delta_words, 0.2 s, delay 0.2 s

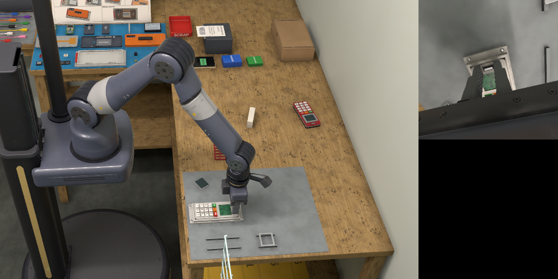R 137 1381 1131, 0 100 0, 10 0 -99, 20. Base. Camera 1410, 3 70 72, 100 -4 0

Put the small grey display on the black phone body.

R left 8 up 21 away 9 ccw 2 open 7 B500500500
